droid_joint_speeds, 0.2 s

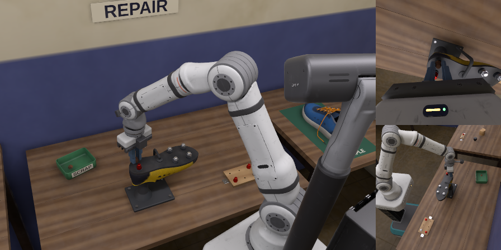R joints -23 26 105 0 49 -167, 533 205 193, 1 0 -100, 18 -98 0, 15. Torso joints 497. Base. Camera -260 609 1057, 61 -48 -63, -58 -81 6

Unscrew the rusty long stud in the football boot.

[0.02, -0.01, 0.01, 0.05, -0.02, -0.06, 0.73, 0.000, 0.000, 0.000, 0.00]
